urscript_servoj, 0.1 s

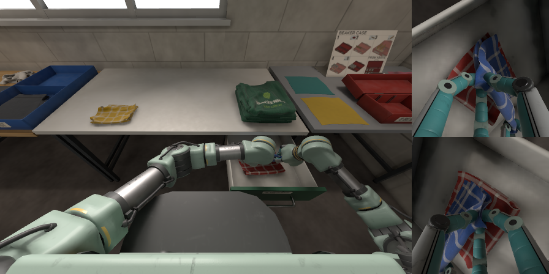R joints 14 51 -17 117 72 -102 -117, 475 -369 759, 45 -1 -89, -89 0 -45, 3, tips 0 -13 146, 8 4 147, -7 2 148. L joints 59 -15 -84 77 65 -108 -58, 476 -212 758, 45 -10 -89, 89 2 45, 4, tips 0 14 145, 7 -4 147, -8 -2 147. Torso joints 309. Base. Head 0 49. Camera 103 -3 1341, 66 0 -75, 0 -100 0
servoj([0.2443, 0.8814, -0.3025, 2.0482, 1.2601, -1.7756, -2.0406]) # right
rq_move(249) # right
set_thumb([0.000, -0.013, 0.146]) # right
set_index([0.008, 0.004, 0.147]) # right
set_middle([-0.007, 0.002, 0.148]) # right
servoj([1.0236, -0.2642, -1.4676, 1.3490, 1.1344, -1.8883, -1.0071]) # left
rq_move(248) # left
set_thumb([0.000, 0.014, 0.145]) # left
set_index([0.007, -0.004, 0.147]) # left
set_middle([-0.008, -0.002, 0.147]) # left
set_torso([0.309])
set_base([0.000, 0.000, 0.0000])
set_head([-0.0001, 0.8490])

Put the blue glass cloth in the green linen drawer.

servoj([0.2381, 0.8913, -0.3147, 2.0486, 1.2864, -1.7929, -2.0242]) # right
rq_move(202) # right
set_thumb([0.000, 0.011, 0.131]) # right
set_index([-0.023, -0.013, 0.120]) # right
set_middle([0.028, -0.015, 0.118]) # right
servoj([1.0113, -0.2651, -1.4646, 1.3487, 1.1600, -1.8942, -1.0048]) # left
rq_move(207) # left
set_thumb([0.000, -0.008, 0.132]) # left
set_index([-0.023, 0.013, 0.120]) # left
set_middle([0.025, 0.015, 0.119]) # left
set_base([0.000, 0.000, -0.0003])
